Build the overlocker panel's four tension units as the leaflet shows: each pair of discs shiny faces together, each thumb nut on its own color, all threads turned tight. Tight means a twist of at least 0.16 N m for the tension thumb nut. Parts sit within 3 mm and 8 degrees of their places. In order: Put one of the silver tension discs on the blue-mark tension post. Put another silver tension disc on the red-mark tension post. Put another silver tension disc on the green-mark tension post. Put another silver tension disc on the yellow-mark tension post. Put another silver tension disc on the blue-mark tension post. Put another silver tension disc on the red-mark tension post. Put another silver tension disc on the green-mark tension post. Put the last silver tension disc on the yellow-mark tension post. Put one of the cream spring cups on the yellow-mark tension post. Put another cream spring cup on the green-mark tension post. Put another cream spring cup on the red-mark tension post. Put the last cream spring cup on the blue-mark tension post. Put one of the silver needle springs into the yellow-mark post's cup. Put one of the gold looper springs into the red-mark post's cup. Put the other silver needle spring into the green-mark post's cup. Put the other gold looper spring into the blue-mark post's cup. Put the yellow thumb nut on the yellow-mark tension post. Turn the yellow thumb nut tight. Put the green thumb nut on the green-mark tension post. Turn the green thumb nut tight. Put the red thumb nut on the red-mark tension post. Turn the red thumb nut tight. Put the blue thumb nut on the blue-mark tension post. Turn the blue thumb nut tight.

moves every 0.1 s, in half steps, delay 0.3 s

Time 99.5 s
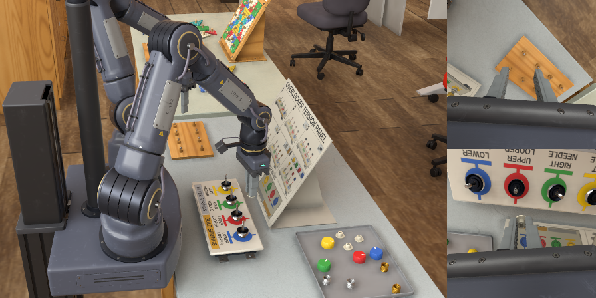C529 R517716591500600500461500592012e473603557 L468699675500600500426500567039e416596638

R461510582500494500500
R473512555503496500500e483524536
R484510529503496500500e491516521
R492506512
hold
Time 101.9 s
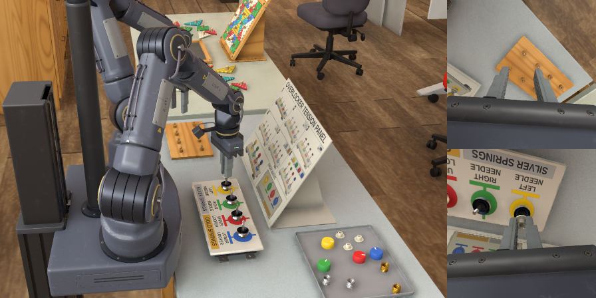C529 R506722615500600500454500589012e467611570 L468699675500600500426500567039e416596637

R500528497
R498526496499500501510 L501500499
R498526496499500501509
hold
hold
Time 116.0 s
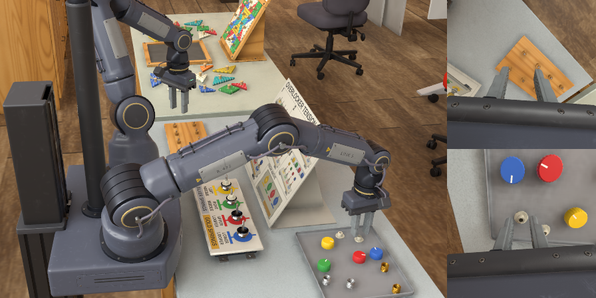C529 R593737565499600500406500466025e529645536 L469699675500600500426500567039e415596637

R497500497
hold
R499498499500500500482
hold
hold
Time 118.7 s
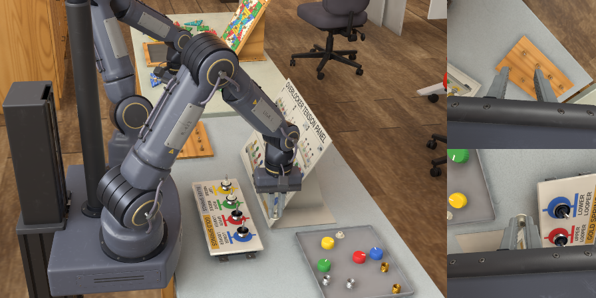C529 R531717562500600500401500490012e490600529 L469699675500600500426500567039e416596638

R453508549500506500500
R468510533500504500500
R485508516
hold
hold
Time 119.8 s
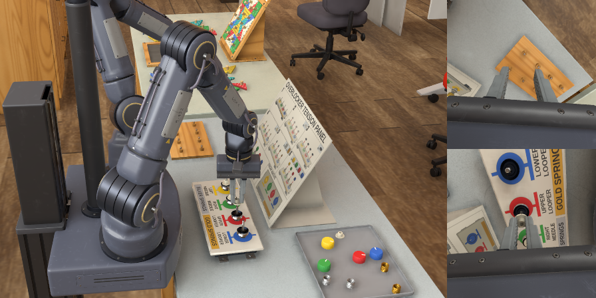C529 R512719578500600500400500498012e483599539 L469699675500600500426500567039e416596638

R500508497
hold
hold
hold
R497510497
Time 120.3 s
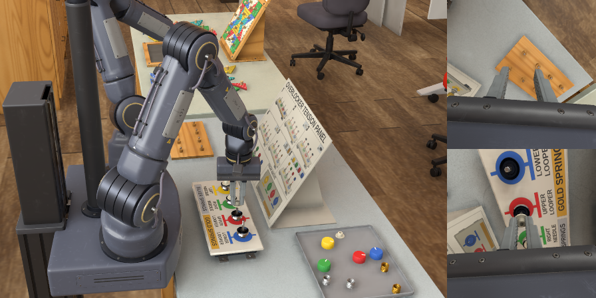C529 R513721578500600500400500498012e484600541 L469699675500600500426500567039e416596638

R497520497
R499526499
R500524497
R499518499
R499510499500500500510
R499504499500500500509
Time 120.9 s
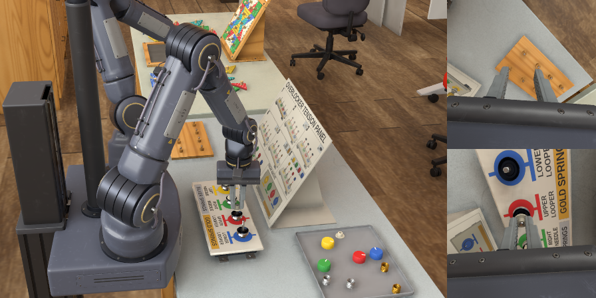C529 R513726578500600500400500498012e487602543 L469699675500600500426500567039e416596638

hold
hold
hold
hold
R499496499501500499504
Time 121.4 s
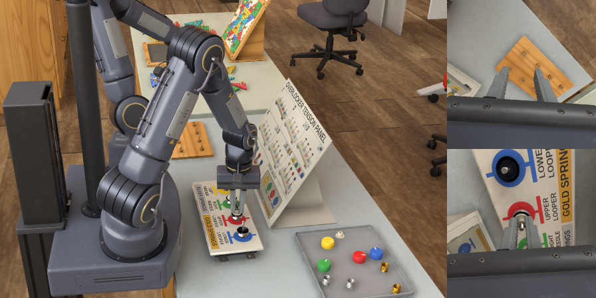C529 R513727578500600500400500498022e487603544 L469699675500600500426500567039e416596638

R499476499
R500456494503496500500
R512454481504494501500
R530464465504494501500
R556478443504494501500
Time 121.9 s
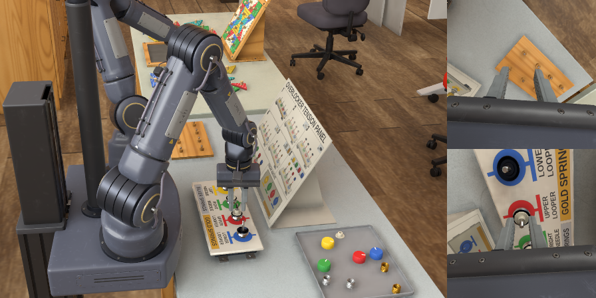C529 R513722578500600501400500496025e486601541 L469699675500600500426500567039e416596638

R576488431504492501500
R593498428506492500500e543514452
R602504439506492500500
R603512455506494500500
R608516467506494500500
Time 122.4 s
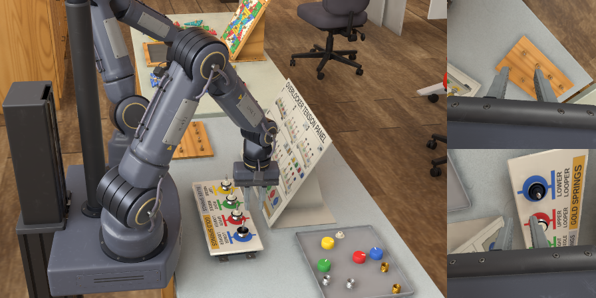C529 R531718564499600506401499490025e491600527 L469699675500600500426500567039e416596638

R611520484506492500500
R613522500506492500500
R609526515504492498500
R607530527504494498500
R600536537504494498500
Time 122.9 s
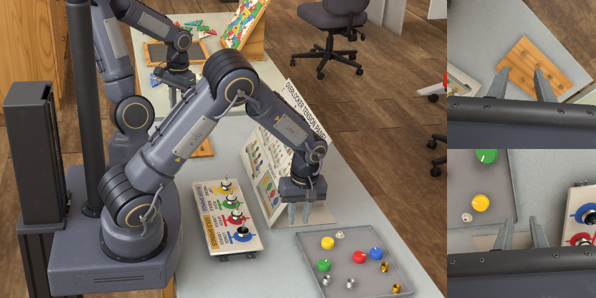C529 R559723559497599510401499483025e508612523 L469699675500600500426500567039e416596638

R586540540506494500500
R560540532
R532534519501498499500
R512518508
R503506503
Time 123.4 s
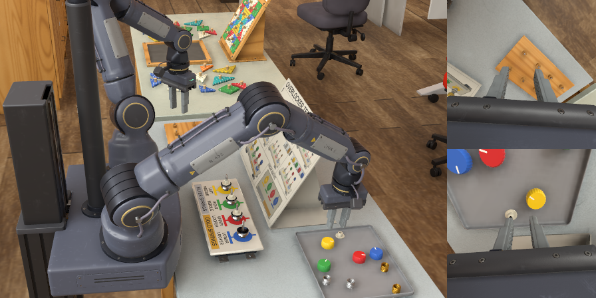C529 R580733567496599513402499478025e524631529 L469699675500600500426500567039e416596638

R500498500501500499500
R499498499
hold
R497500497
R497512500
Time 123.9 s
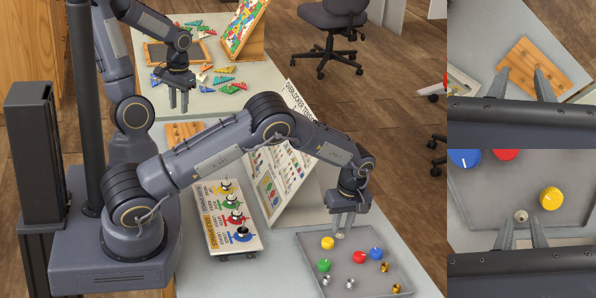C529 R582735568497599513402500478025e525634530 L469699675500600500426500567039e416596638

R497524503
R497522503
R499512501
hold
hold
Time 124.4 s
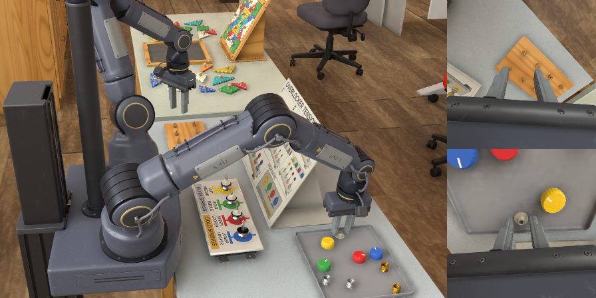C529 R581738569496599513402500478025e526636530 L469699675500600500426500567039e416596638

R500498497500500500482
hold
hold
hold
hold
hold
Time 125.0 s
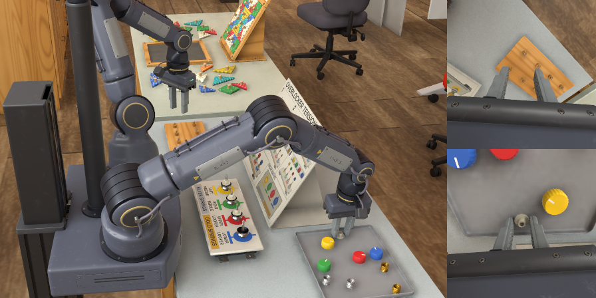C529 R582739569496599513402499478017e526637530 L469699675500600500426500567039e416596638

R496496499
R493478499501504499500e490482505
R486454498500508500500
R462438494500512500500
R433434489500514500500
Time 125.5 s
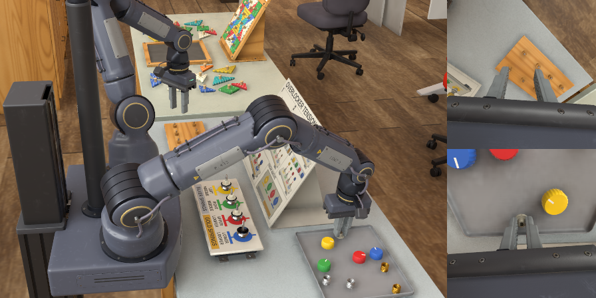C529 R581738569497599514402500479012e525635531 L469699675500600500426500567039e416596638

R412444485500516500500
R401454486499518501500
R393464485499518501500
R393470485500516500500
R392476483500516500500
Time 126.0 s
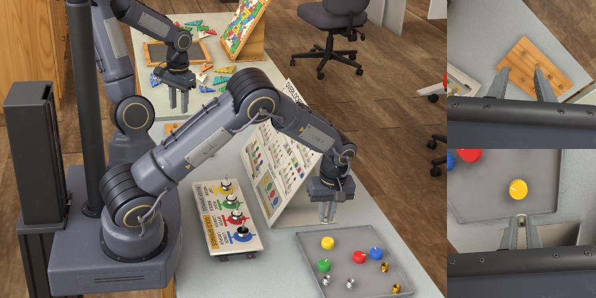C529 R565723566499599514400500492012e512616527 L469699675500600500426500567039e416596638

R391482485500516503500
R389486483500516503500
R389490483500516500500
R396494484500516500500e435466493
R406500486500514500500
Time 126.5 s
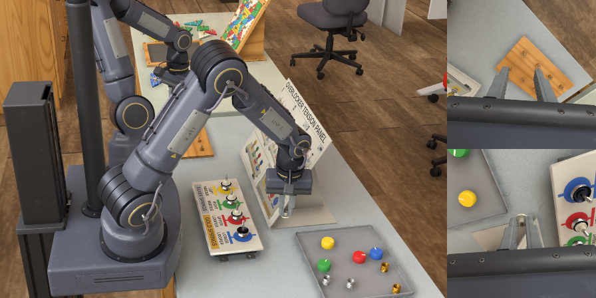C529 R537718563501599514400500506012e495602522 L469699675500600500426500567039e416596638

R430506489501510501500
R453510491501506501500
R477508495
hold
hold
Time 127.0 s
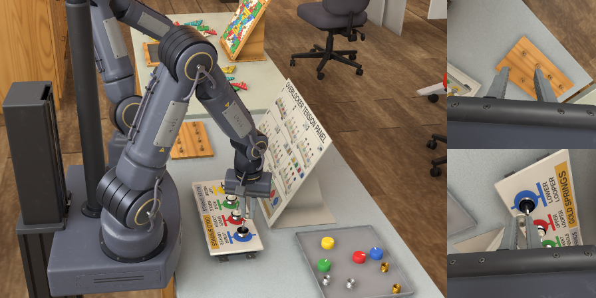C529 R517718560503599514402500517012e483596520 L468699675500600500426500567039e416596638

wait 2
R500500500
R500504500
R500508500
R500512500
hold
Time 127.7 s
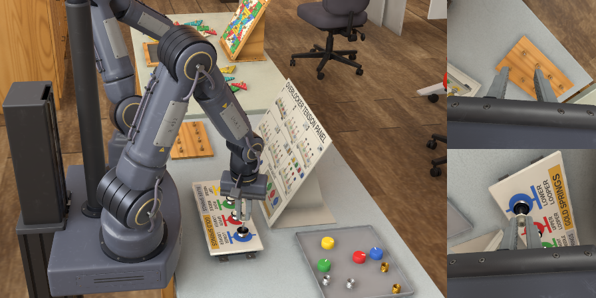C529 R516719560502599514402500517012e484596521 L469699675500600500426500567039e416596638

R499504499
hold
hold
R499510499
R499520499
R499526499
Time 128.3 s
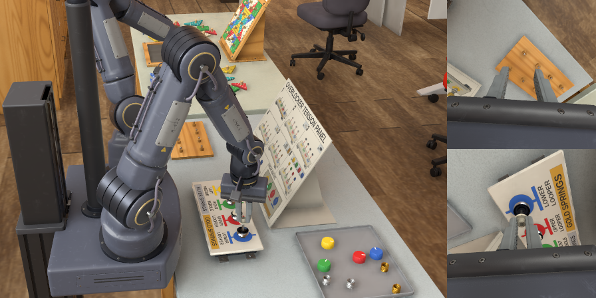C529 R516721560502599514402500517012e485597522 L469699675500600500426500567039e416596638

R499524499
R499528499
R499528499499502501510
R499528499499500501509
hold
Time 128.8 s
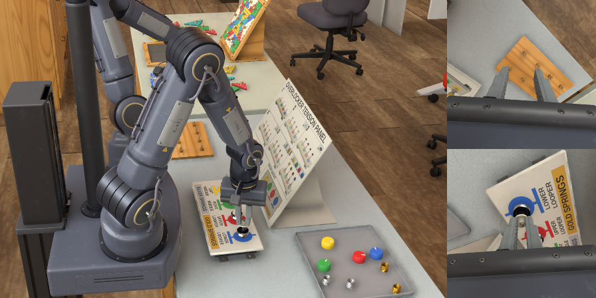C529 R516724560503599515402500517012e488598523 L468699675500600500426500567039e416596638

hold
R503496500 L501498499
R501476499501500499493
hold
hold
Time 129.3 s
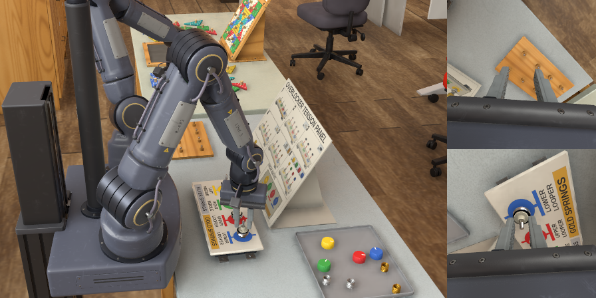C529 R516727560502599514402499517021e489599525 L469699675500600500426500567039e416596638

L499500499
R499496499500500500515
R501480496499500501500
R511468488497500500500
R536468474497502500500
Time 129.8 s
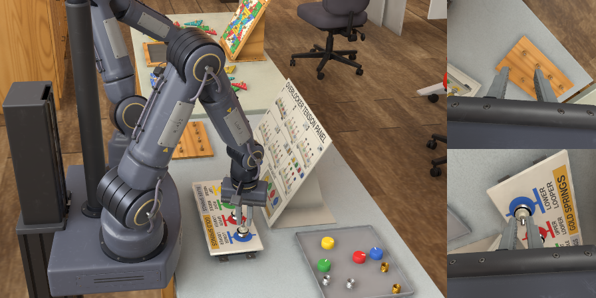C529 R516724560503599514402500518014e487598523 L469699675500600500426500567039e416596638

R561480459494502500500
R581490447493502502500
R588500442
R589506441496502502500
R589510441494502500500
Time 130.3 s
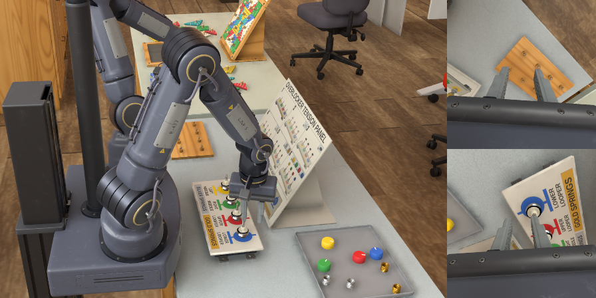C529 R525718554502599511402500518029e488598518 L468699675500600500426500567039e416596638

R588512442494502500500
R586516441494502500500
R587520440494502500500
R588522442494502500500
R585526445494502500500e555546503
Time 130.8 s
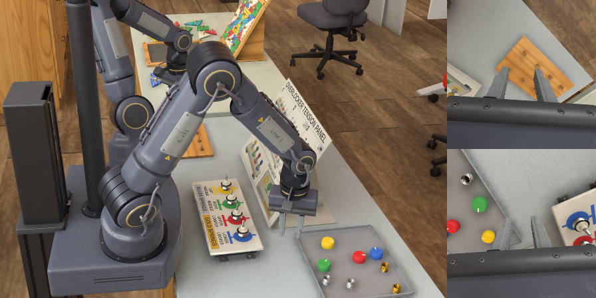C529 R548720540501600507402499520029e500605515 L469699675500600500426500567039e416596638

R581528447494500500500
R575534450496500499500
R564536456496502499500
R543536469
R522526485
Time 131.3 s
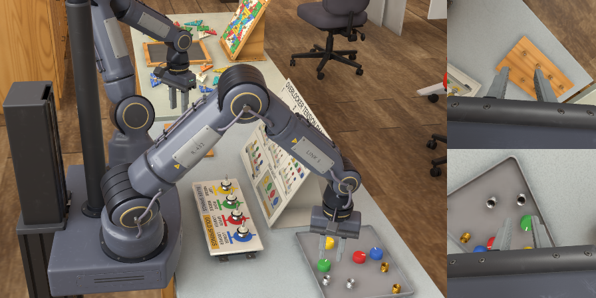C529 R571727525499600502402499521029e514617514 L469699675500600500426500567039e416596638

R507514496499500499500
R500504497
hold
hold
R499508499
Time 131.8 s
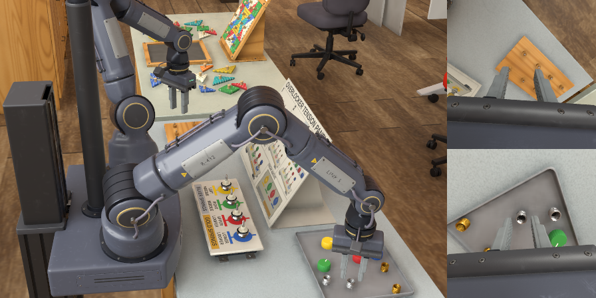C529 R579734520500600500402500522029e520624514 L469699675500600500426500567039e416596638

R500516500
R499522501
R497520500
R499516499
R499510499
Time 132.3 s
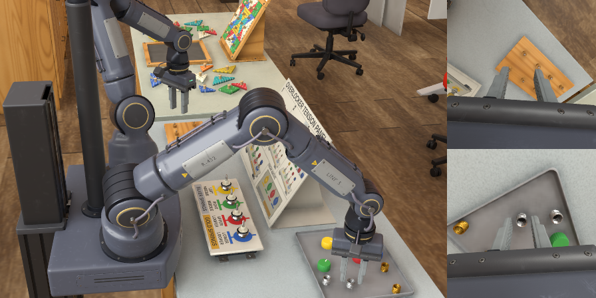C529 R579737520500600500402500522029e521626514 L469699675500600500426500567039e416596638

hold
hold
hold
R499498499500500500480
hold
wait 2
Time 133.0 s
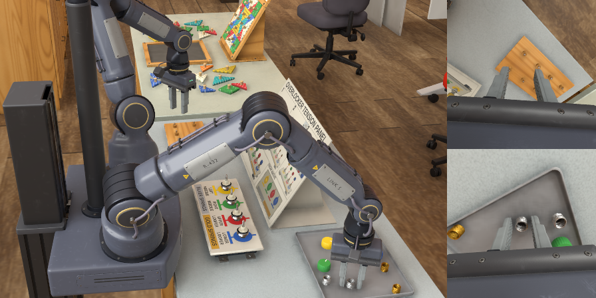C529 R579739520500600500402500522029e522627514 L469699675500600500426500567039e416596638

hold
hold
R496486502
R493466507501500499500
R478448523503500500500
R453442547504500498500
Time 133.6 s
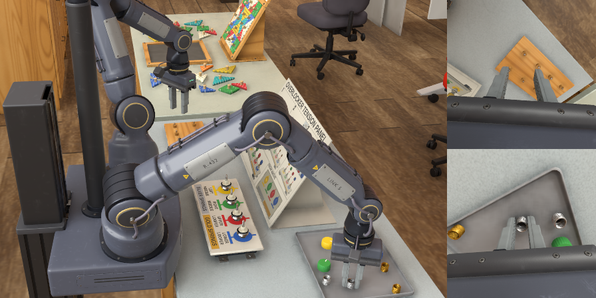C529 R579739520500600500402500522018e522627514 L469699675500600500426500567039e416596638

R432446566504500498500
R423456573503500500500
R420466576504500501500
R417472579506500500500
R417476579506500500500e450462530
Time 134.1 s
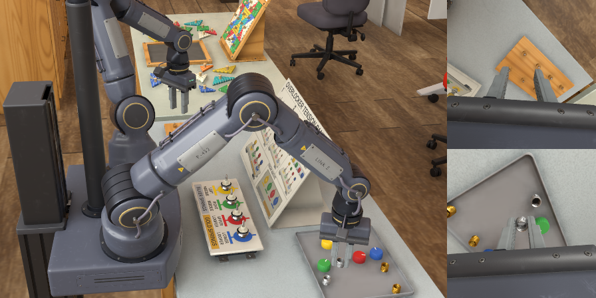C529 R569727530501600502402501522018e511614517 L468699675500600500426500567039e416596638

R416478580
R417480582504500501500
R419484583506500500500
R423486584
R422488588504500498500
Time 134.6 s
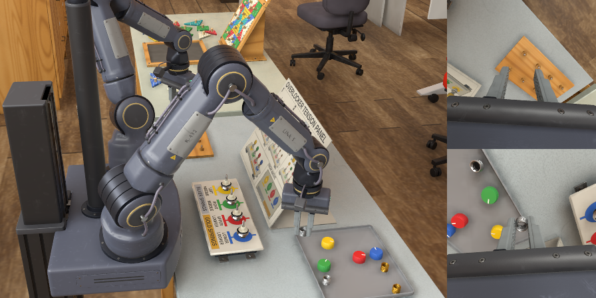C529 R548720551501600506402500522018e498604524 L469699675500600500426500567039e416596638

R425490588504498498500
R426490590506498500500
R430492594506500500500
R433494597
R438496598504500498500
